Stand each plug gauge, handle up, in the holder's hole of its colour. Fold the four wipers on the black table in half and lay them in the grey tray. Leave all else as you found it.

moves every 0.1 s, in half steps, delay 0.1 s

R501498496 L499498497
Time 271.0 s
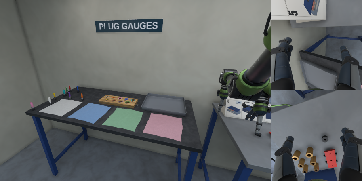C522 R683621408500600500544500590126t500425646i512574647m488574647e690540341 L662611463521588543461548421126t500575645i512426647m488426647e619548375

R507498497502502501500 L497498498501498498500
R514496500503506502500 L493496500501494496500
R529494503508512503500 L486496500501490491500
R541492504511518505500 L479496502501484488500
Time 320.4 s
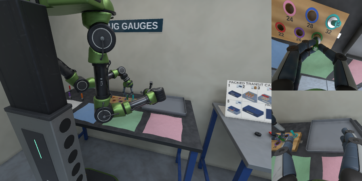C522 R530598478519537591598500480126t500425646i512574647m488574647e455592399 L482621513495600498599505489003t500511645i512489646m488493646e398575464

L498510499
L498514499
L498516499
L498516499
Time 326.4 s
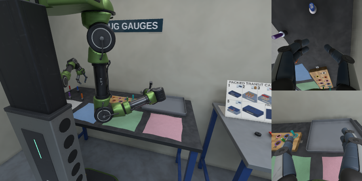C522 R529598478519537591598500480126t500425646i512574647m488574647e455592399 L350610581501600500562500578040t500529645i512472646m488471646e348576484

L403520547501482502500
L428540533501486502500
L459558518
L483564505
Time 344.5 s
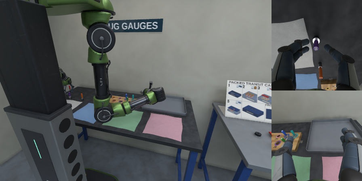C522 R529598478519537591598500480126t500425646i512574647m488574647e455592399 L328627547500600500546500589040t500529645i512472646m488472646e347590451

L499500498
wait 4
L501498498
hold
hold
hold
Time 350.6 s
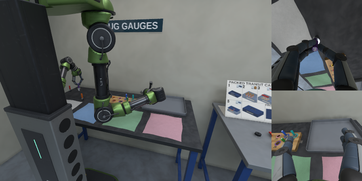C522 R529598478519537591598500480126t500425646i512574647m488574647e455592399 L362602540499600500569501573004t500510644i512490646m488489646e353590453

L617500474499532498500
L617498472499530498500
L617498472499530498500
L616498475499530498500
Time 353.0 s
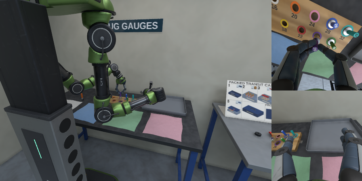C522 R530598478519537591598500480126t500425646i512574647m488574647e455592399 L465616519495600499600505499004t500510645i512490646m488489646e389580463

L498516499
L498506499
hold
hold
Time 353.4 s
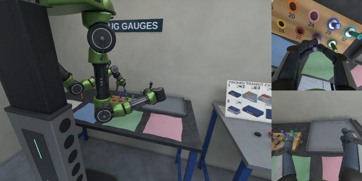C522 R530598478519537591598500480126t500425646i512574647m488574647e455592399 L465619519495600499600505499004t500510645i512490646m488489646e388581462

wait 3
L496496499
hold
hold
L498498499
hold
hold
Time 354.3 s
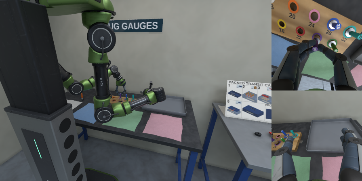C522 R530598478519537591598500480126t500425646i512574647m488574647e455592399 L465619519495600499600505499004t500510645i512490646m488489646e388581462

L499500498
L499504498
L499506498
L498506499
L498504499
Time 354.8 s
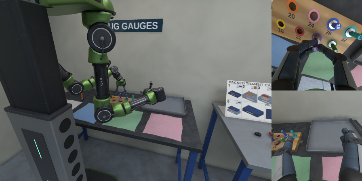C522 R530598478519537591598500480126t500425646i512574647m488574647e455592399 L465620519495600499600505499004t500510645i512490646m488489646e388581462

L498504499
L498504499
L498508499
L498510499
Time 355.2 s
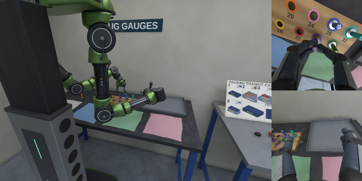C522 R530598478519537591598500480126t500425646i512574647m488574647e455592399 L465621519495600499600505499004t500510645i512490646m488489646e388581462

L498514499
L498516499
L498518499
L498514499
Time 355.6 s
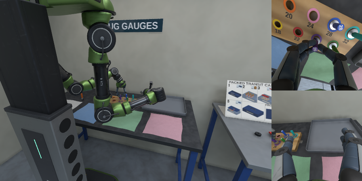C522 R530598478519537591598500480126t500425646i512574647m488574647e455592399 L465624519495600499600505499004t500510645i512490646m488489646e387581462

L498512499
L498508499
hold
hold
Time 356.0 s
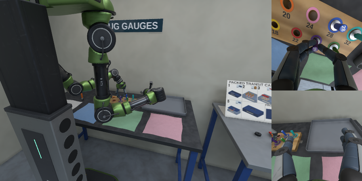C522 R530598478519537591598500480126t500425646i512574647m488574647e455592399 L465626519495600499600505499004t500510645i512490646m488489646e387581461

hold
L498500499t500495498i500506497m500506497
Lt500498499i500502499m500502499
Lt500501500i500499500m500499500
Lt500502500i500498500m500498500
Lt500503500i500497500m500497500
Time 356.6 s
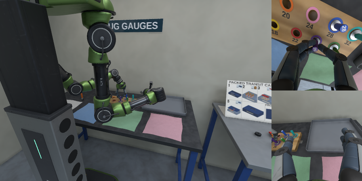C522 R530598478519537591598500480126t500425646i512574647m488574647e455592399 L465627519495600499600505499006t500511645i512489646m488488646e387582461

Lt500504500i500496500m500496500
Lt500513500i500486500m500486500
Lt500515501i500484501m500483501
Li500487501m500488501
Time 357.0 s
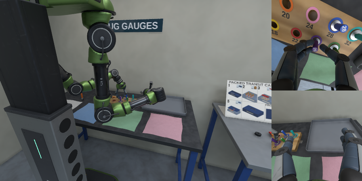C522 R530598478519537591598500480126t500425646i512574647m488574647e455592399 L465627519495600499600505499021t500519645i512482646m488481646e387582461

hold
Li500498500m500499500
hold
Lt500501500
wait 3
L498496499
L498484499
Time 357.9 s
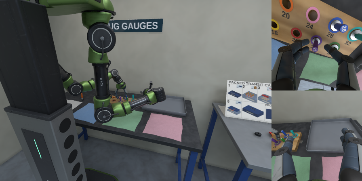C522 R530598478519537591598500480126t500425646i512574647m488574647e455592399 L465627519495600499600505499040t500529646i512472647m488472647e387582461

L498466499
L498444499
L493428498
L465426494500496500500
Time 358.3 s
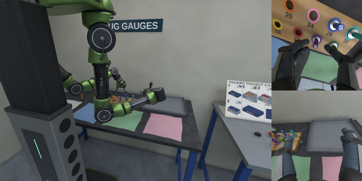C522 R530598478519537591598500480126t500425646i512574647m488574647e455592399 L465622519495600499600505499040t500529646i512472647m488472647e387581462

L432434488499492498500
L399456483499486498500
L382478480501484498500
L373494479501482498500
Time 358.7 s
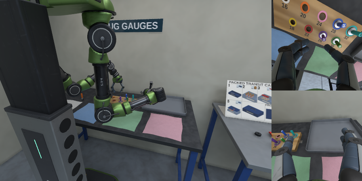C522 R530598478519537591598500480126t500425646i512574647m488574647e455592399 L456610517496600499600504503040t500529646i512472647m488472647e382584460

L371500479501482498500
L373500479499482498500
L373500479499482498500
L373500479499480498500
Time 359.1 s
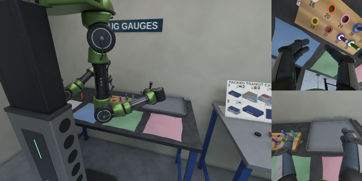C522 R530598478519537591598500480126t500425646i512574647m488574647e455592399 L433610514499600500599501514040t500529646i512472647m488472647e368590449

L373500479499478498500
L373498479500472500500
L373498479500468500500
L373500479501466502500
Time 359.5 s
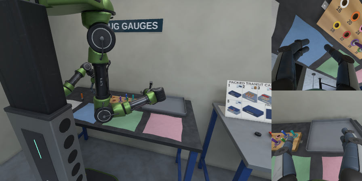C522 R530598478519537591598500480126t500425646i512574647m488574647e455592399 L411610510501600500596499528040t500529646i512472647m488472647e357592437

L373500479501466502500
L373500479501466502500
L374500480501466502500
L374500480501464502500
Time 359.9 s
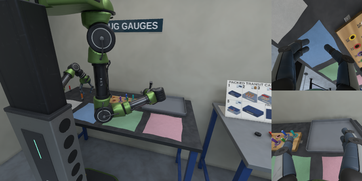C522 R530598478519537591598500480126t500425646i512574647m488574647e455592399 L388610507501600500588499548040t500529646i512472647m488472647e352592424

L375500480499462502500
L377500479499460502500
L382500480501458502500
L384500482501456502500
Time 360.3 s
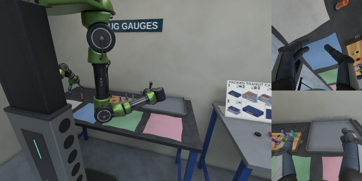C522 R530598478519537591598500480126t500425646i512574647m488574647e455592399 L366610503501600500575499566040t500529646i512472647m488472647e355591414

L387500483501456502500
L389500482499456502500
L387500483499456502500
L387500483499456502500
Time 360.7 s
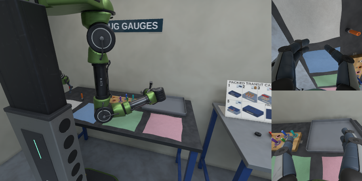C522 R530598478519537591598500480126t500425646i512574647m488574647e455592399 L346610500501600500554499584040t500529646i512472647m488472647e361590411

L385502483501456502500
L380502483501456502500
L376500482499458502500
L374500480499460502500
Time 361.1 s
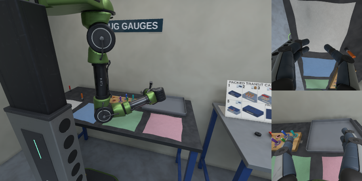C522 R530598478519537591598500480126t500425646i512574647m488574647e455592399 L326610497501600500530499595040t500529646i512472647m488472647e365591416

L371500479499462502500
L371500479501462502500
L369500480501462502500
L370500482499462502500
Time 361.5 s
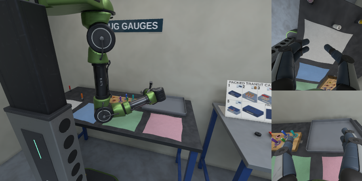C522 R529598478519537591598500480126t500425646i512574647m488574647e455592399 L304610493501600500506500600040t500529646i512472647m488472647e361592426

L374502480499464502500
L389516482498468501500
L408534485500474500500
L441552490501482502500
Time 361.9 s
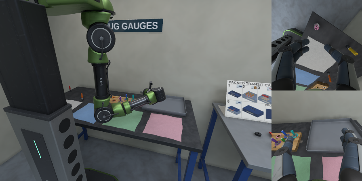C522 R529598478519537591598500480126t500425646i512574647m488574647e455592399 L282611490501600500484500599040t500529646i512472647m488472647e351592433

L471564494
L493564496
L499556498
L499542498
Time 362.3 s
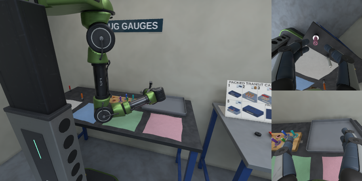C522 R529598478519537591598500480126t500425646i512574647m488574647e455592399 L274621489500600500476500597040t500529646i512472647m488472647e350592434

L499532498
L499518498
hold
hold
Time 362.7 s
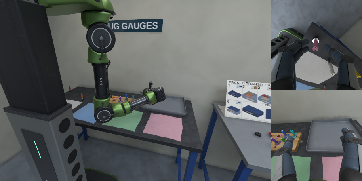C522 R529598478519537591598500480126t500425646i512574647m488574647e455592399 L274628489500600500476500597040t500529646i512472647m488472647e352593433

hold
hold
hold
L502500499
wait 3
L501498496t500495500i500505500m500505500
hold
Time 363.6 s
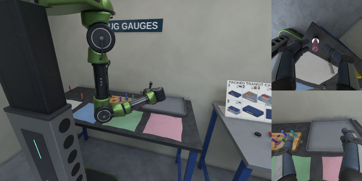C522 R529598478519537591598500480126t500425646i512574647m488574647e455592399 L274628489500600500476500597040t500529646i512472647m488472647e352593432

L501500496t500495500i500505500m500505500
L501500496t500495500i500505500m500505500
Lt500495500i500505500m500505500
Lt500495500i500505500m500505500
